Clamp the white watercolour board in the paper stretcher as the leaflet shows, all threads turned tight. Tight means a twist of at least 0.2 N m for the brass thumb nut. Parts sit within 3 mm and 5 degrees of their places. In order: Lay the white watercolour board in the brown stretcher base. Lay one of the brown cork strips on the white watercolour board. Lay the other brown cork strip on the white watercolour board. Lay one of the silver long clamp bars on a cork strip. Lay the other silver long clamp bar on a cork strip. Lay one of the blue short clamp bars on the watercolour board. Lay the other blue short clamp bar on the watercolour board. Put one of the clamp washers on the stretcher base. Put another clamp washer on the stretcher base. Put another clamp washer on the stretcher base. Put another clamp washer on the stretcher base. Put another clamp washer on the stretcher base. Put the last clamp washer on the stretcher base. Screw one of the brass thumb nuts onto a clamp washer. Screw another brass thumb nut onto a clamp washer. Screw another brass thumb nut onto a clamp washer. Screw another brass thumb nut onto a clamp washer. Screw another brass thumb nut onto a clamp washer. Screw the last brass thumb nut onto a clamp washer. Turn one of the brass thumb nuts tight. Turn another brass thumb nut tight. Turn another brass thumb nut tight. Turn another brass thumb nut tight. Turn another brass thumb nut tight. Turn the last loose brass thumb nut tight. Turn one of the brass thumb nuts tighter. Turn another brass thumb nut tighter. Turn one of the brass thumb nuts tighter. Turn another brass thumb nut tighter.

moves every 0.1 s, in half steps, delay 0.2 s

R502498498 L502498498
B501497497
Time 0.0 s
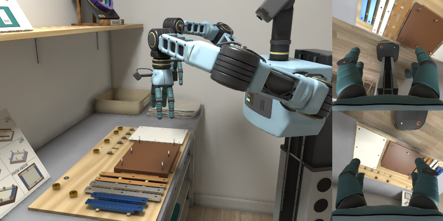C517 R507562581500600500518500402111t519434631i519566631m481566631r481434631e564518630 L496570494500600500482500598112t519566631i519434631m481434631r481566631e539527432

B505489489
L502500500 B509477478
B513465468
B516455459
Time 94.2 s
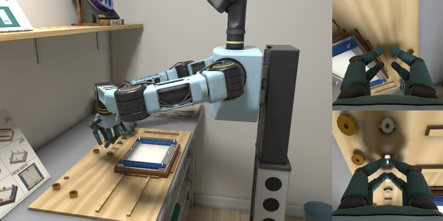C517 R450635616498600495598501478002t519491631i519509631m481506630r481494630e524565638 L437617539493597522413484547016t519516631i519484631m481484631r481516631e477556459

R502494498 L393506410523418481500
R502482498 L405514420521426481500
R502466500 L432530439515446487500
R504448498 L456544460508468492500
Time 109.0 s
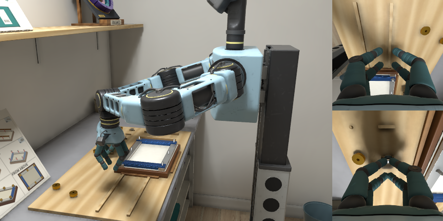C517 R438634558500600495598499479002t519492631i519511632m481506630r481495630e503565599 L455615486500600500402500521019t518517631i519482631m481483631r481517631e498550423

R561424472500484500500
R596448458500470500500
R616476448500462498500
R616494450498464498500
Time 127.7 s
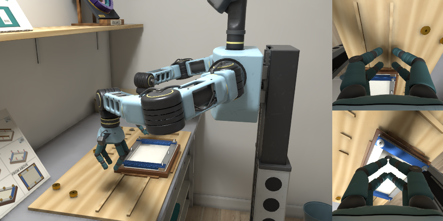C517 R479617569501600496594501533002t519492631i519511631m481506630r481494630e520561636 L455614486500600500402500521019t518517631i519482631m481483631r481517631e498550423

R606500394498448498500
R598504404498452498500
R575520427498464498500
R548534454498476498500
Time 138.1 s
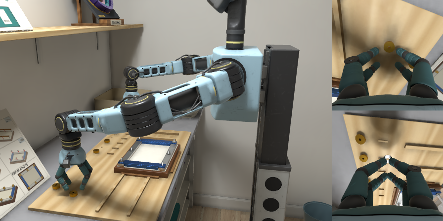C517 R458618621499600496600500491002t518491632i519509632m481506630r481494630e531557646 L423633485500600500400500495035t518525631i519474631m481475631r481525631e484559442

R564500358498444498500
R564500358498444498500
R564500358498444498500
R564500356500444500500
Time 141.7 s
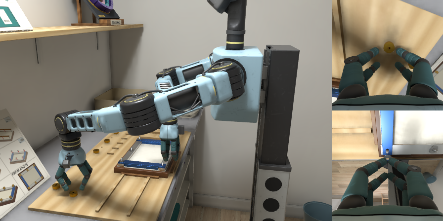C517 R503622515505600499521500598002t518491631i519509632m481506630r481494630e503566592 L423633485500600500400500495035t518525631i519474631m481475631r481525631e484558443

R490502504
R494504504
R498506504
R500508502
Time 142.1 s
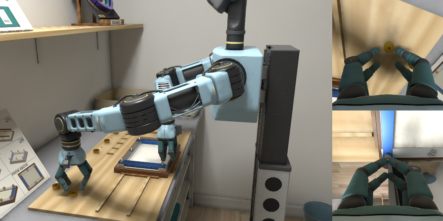C517 R501622515505600499521500598002t518491631i519509632m481506630r481494630e502565592 L423633485500600500400500495035t518525631i519474631m481475631r481525631e484558443

R502512502
R502518502
R502520502r500510495
R502516502t500505497i500491495m500495497r500505497
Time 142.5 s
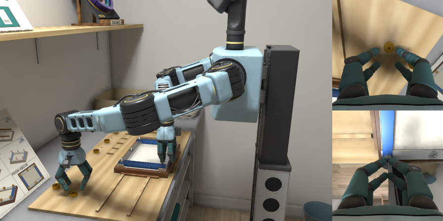C517 R500624516505600499521499598002t518491631i519509632m481506630r481494630e503566592 L423633485500600500400500495035t518525631i519474631m481475631r481525631e484558443

Rt500497499i500500498m500504500r500496500
R502504502t500492500i500507500m500511501r500490501
Rt500492500i500509500m500511501r500490501
Rr500492501
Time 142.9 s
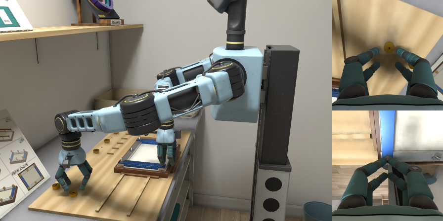C517 R500627516505600499521500598003t518490631i519509630m481508630r481492630e503567592 L423633485500600500400500495035t518525631i519474631m481475631r481525631e484558443

Ri500504500
Ri500501500
hold
hold
hold
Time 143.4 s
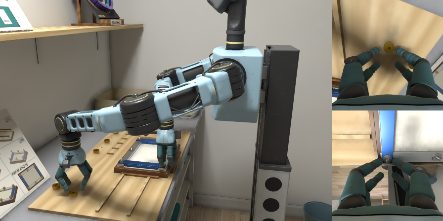C517 R500627516505600499521500598019t518482631i519518631m481517631r481483631e503567592 L423633485500600500400500495035t518525631i519474631m481475631r481525631e484558443

hold
R504482500 L500504500
R500466504500502500500t500494500i500506500m500506500r500493500 L498510500
R481450523498514502500t500492500i500508500m500508500r500492500 L498518500500500502500
R458448548494532502500r500493500 L500522500t500494500i500506500m500506500r500494500
R431462579490552504500 L502520500t500490500m500510500
R412480601486566503500 L502512502t500495500i500506500m500505500
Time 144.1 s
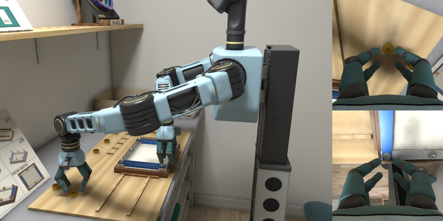C517 R500622516505600499523500597027t518478631i519521631m481521631r481478631e502565593 L422635485500600500400500495035t518525631i519474631m481475631r481525631e483559443

R400494612486574503500 L502506502t500495500i500506500m500505500r500494500
R397498614484576501500 Lt500499499i500502499m500501499r500498499
R395500614484576499500 L502500500t500494498i500508497m500508497r500493497
R395500614482576499500 Lt500490496i500514494m500513495r500488495
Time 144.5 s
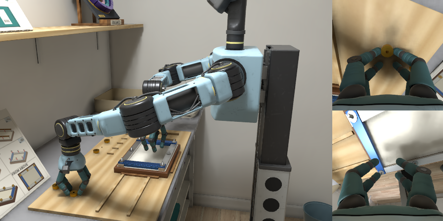C517 R485617532501599490556508582034t518475631i519525631m481525631r481475631e505564611 L422637485500600500400500495022t518519631i519480632m481482631r481519631e483560444

R395500614482576497500 Lt500489496i500517494m500515495r500486495
R395500614482576495500 L502496500m500510496
R395500614480576495500 L502490500
R397500614480574493500 L502478500
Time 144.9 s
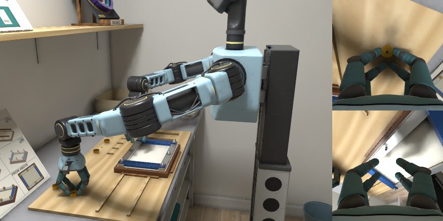C517 R466617551495598480587514547035t518475631i519525631m481525631r481475631e513564625 L422638485500600500400500495020t518517630i519481631m481493627r481509627e483560444

R397500614478574491500 L504462500
R398500612478574491500 L504444502
R402504606476572489500 L512420510500504500500
R410510599478568489500 L523402525500508498500
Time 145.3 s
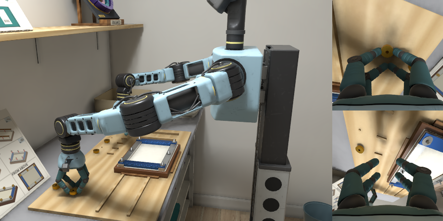C517 R447617571489595471599512502035t518474631i519525631m481525631r481475631e517565631 L422635485500600500400500495020t518517630i519481631m481494627r481507627e484559443

R431528575482552491500 L550416556500526498500
R454544550490534496500 L577444589500544500500
R477560525496516498500 L598476610500556500500
R490560510 L605490618500560498500
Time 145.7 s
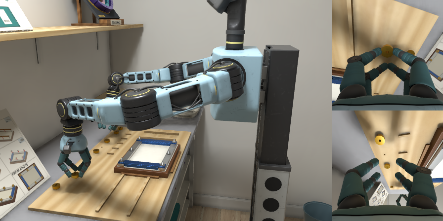C517 R430619589483592464592502461035t518474631i519525631m481525631r481475631e514565628 L425620489499600500400499500020t518517630i519481631m481494627r481507627e484554440

R498548500 L607498620500560498500
R502528498 L605500620500560498500
R504512498 L605500618500558498500
L598502610500554498500
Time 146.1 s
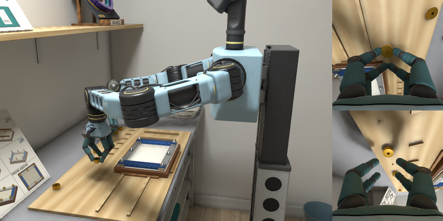C517 R427629593482591463589499455035t518474631i519525631m481525631r481475631e513568623 L442617508499600500406499534020t518517630i519481631m481494627r481507627e482553443

L579514587500542498500
L554526558502528498500
L529526529502514500500
R502498496 L512518510502506500500
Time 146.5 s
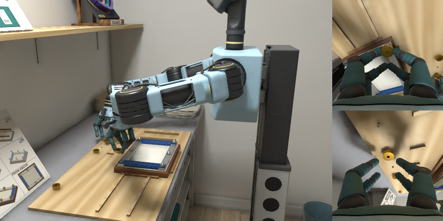C517 R427631593482591464589500455035t518474631i519525631m481525631r481475631e513568623 L458618527499600499422500562020t518517630i519481631m481494627r481507627e478555454

L506510502
hold
hold
hold
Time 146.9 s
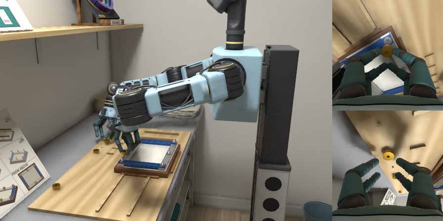C517 R427631592482591464589500455035t518474631i519525631m481525631r481475631e513568623 L462622531500600500426500567020t518517630i519481631m481494627r481507627e478557457

hold
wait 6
R504498498 L500498496
hold
hold
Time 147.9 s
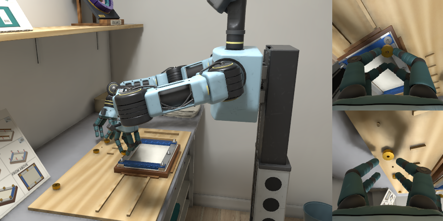C517 R427631592482591464589500455035t518474631i519525631m481525631r481475631e513568623 L462622531500600500426500567020t518517630i519481631m481494627r481507627e478558457

R502498498
hold
hold
L496500494
L490502490
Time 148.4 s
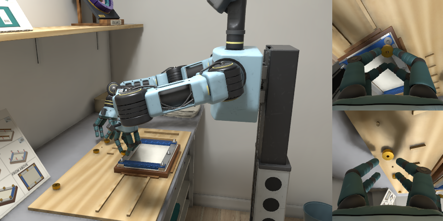C517 R427631592482591464589500455035t518474631i519525631m481525631r481475631e513568623 L462622531500600500426500567020t518517630i519481631m481494627r481507627e478558456

L488502488
L492504490
L496504494
L498506496
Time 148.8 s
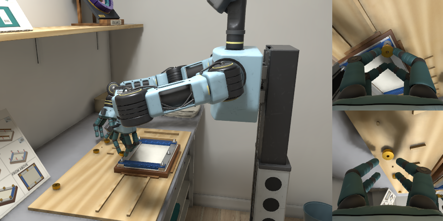C517 R427631592482591464589500455035t518474631i519525631m481525631r481475631e513568623 L460622529500600500426500567020t518517630i519481631m481494627r481507627e478558456

L500508498
L500512500
L502512500
L502512500t500492498i500513496m500503499r500497499
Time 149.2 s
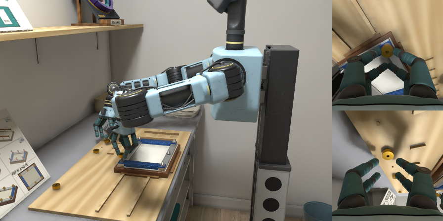C517 R427631592482591464589500455035t518474631i519525631m481525631r481475631e513568623 L459624529500600500426500567020t518517630i519481631m481494627r481507627e478558455

L502508498t500497500i500504499m500501500r500499500e498496506
L502506498t500501500i500499500m500499500r500501500
Lt500503500i500497500m500497500r500503500
Lt500505499i500495499m500495500r500505500
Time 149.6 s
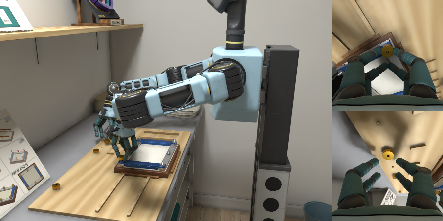C517 R427631592482591464589500455035t518474631i519525631m481525631r481475631e513568623 L459626529500600500426500567021t518518631i519480631m481494627r481507628e478559456

Lt500507500i500494500m500488502r500511502
Lt500504500i500497500m500487503r500512503
Li500500501m500489503r500511503
L502498500i500501500m500492502
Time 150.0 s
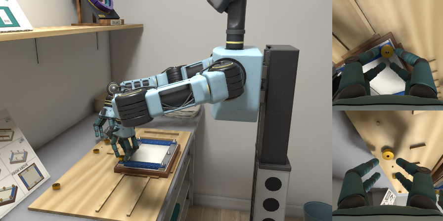C517 R427631592482591464589500455035t518474631i519525631m481525631r481475631e513568622 L459626529500600500426500567032t518524631i519475631m481486628r481515628e478558456

Lr500504501
hold
hold
R504504498500502500500 Lr500501500
R506512498
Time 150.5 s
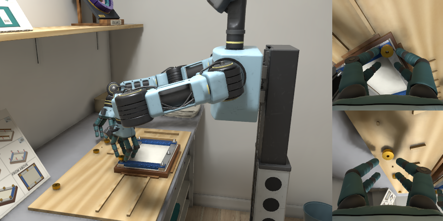C517 R427631592482591464589500455035t518474631i519525631m481525631r481475631e513568622 L459626529500600500426500567032t518524631i519476631m481477631r481523631e478558456

R506518498
R504522500t500506500i500494500m500494500r500505500
R502518500t500510500i500490500m500490500
R502514500t500505500i500495500m500495500r500506500
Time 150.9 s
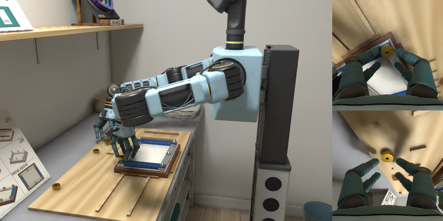C517 R427633592482591464589500454034t518475631i519525631m481525631r481475631e513569622 L459626529500600500426500567032t518524631i519476631m481476631r481524631e478558456

Rt500505500i500495500m500495500r500506500
Rt500499500i500500499m500496500r500505500 L502496498
Rt500503499i500495499m500495499r500504499 L502482500
Rt500507497i500489496m500490496r500508496 L500466502500498500500t500501500i500499500m500498500r500501500
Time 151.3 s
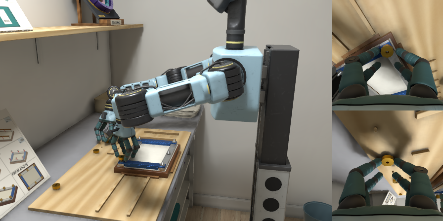C517 R427636592481591464589500454022t518481631i519520631m481518631r481482631e513570621 L459626529500600500426500567032t518524631i519476631m481476631r481524631e478558456

Rt500512496i500483494m500486494r500513494 L485454515504482504500
Ri500483494r500512495 L469454533508460506500
R504490498i500483494 L442466560516430511500i500499500r500501500
R504480500 L421482583524406513500
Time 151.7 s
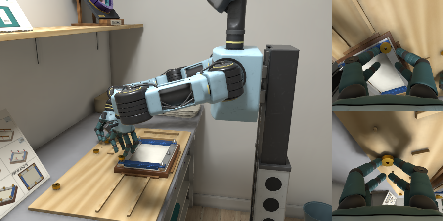C517 R427636592482591464589500454020t518482630i519518631m481507627r481491627e513570621 L458621530499600501422498563033t518525631i519475631m481475631r481525631e478556456

R502462500 L406494596530390513500
R506446498 L402498602536386511500
R518424493500496502500 L400500600540384508500
R541408484500488500500 L404500598544386506500
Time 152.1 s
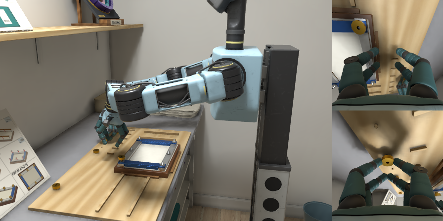C517 R427632592481591464589500454019t518482631i519518631m481506627r481493627e513569622 L443617545489599511401488511034t518525631i519475631m481474631r481525631e476557465

R577424471500474500500 L414506589544396502500
R614454456500458500500 L429514573540410500500
R636482447500448500500 L448530552530436499500
R644494444500446498500 L465544535520460501500
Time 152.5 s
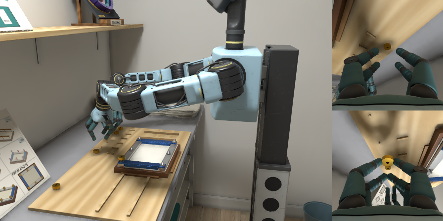C517 R436619589484591463593501462019t518482631i519518631m481506627r481493627e517565630 L426618562476594523417492445034t518525631i519475631m481474631r481525631e476560480

R636498445498450498500 L481556519
R624502451498454496500 L492560508
R589510463498466496500 L498548500
R557518476500478498500 L502528498
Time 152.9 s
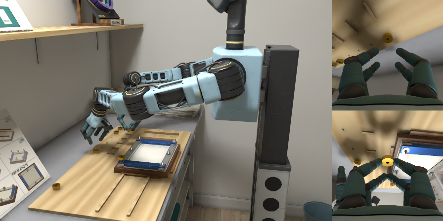C517 R459617580495591460600502491019t518482631i519518631m481506627r481493627e527566640 L420626568471592527432500426034t518525631i519475631m481474631r481525631e479564490

R527518487 L502512498
hold
hold
hold
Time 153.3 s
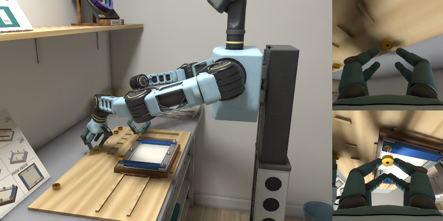C517 R469620576501592460600501504019t518482631i519518631m481506627r481493627e531568643 L420631569470592527432500426034t518525631i519475631m481474631r481525631e481567492

R502498498500500498500
L502498496
hold
hold
hold
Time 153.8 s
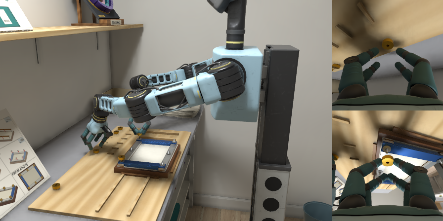C517 R469620576502591460600500504019t518482631i519518631m481506627r481493627e531568643 L420631569470592527432500426034t518525631i519475631m481474631r481525631e481567493

hold
hold
R500498498 L502498496
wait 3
R500500502
R500502506
R500504506
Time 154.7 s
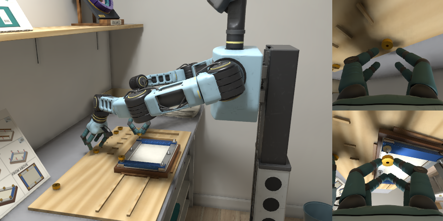C517 R469620576502591460600500504019t518482631i519518631m481506627r481493627e531568642 L420631568470592527432500426034t518525631i519475631m481474631r481525631e481567492

R500504506
R500504502
R502506502
R502508500
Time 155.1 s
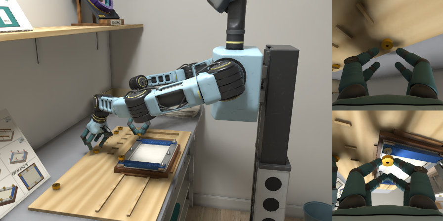C517 R469621577502591459600500504019t518482631i519518631m481506627r481493627e531568643 L420631568470592527432500426034t518525631i519475631m481474631r481525631e481567492

R502512498
R502512498
R502512498t500508498i500487496m500497499r500503499
R502510498t500503500i500496499m500499500r500501500
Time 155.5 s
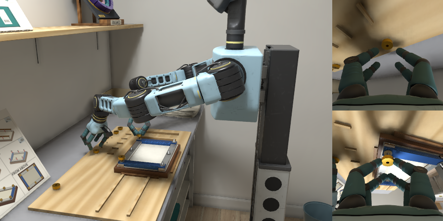C517 R469622578502591459600500504019t518482631i519518631m481506627r481493627e531568642 L420631568470592527432500426034t518525631i519475631m481474631r481525631e481567492

Rt500499500i500501500m500501500r500499500
Rt500497500i500503500m500503500r500497500
Rt500495500i500504500m500505500r500495500
Rt500493500i500506500m500512502r500489502
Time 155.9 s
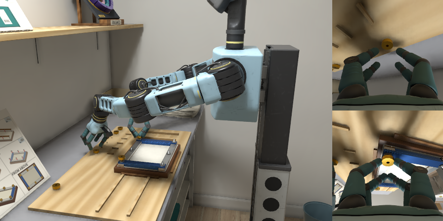C517 R469624578502591460600500504022t518482631i519520631m481506627r481492627e531569642 L420631569470592527432500426034t518525631i519475631m481474631r481525631e481567492

Rt500496500i500503500m500513503r500488503
Rm500512503r500490503
Rr500493502
Rm500505501
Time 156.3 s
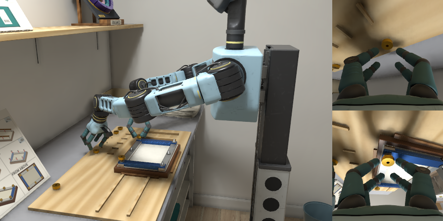C517 R469624577502591460600500504033t518475631i519525631m481516629r481483629e531569642 L420631568470592527432500426034t518525631i519475631m481474631r481525631e481567492

hold
hold
R500486498r500499500 L504504498502498500500
R498472502500502502500t500499500i500501500m500502500r500498500 L504510498
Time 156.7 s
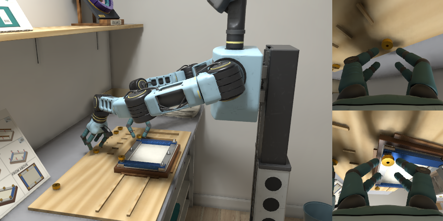C517 R469624578502591460600500504033t518475631i519525631m481524631r481477631e531569642 L420631568470592527432500426034t518525631i519475631m481474631r481525631e481567492

R483462521500510502500 L504518498502498502500
R466462545500522500500 L504520498t500495500i500506500m500505500r500494500
R443472572500538500500 L504520498t500499500i500502500m500501500r500498500
R426486591500548500500 L502514498t500496499i500507498m500507498r500493498
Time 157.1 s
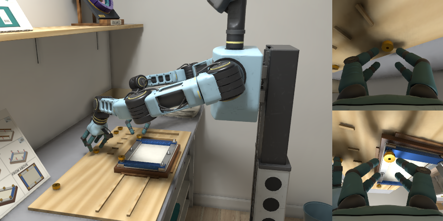C517 R467620580500591459600501501034t518474631i519525631m481525631r481475631e532568643 L420633568470591528433500426034t518525631i519475631m481475631r481525631e481567492

R418496603500554500500 Lt500496500i500505500m500504500r500495500
R414498607500554500500
R414498607502556502500 Lt500497501i500500501m500502501
R414498603502556502500 Lt500502501i500498501m500503501r500497501
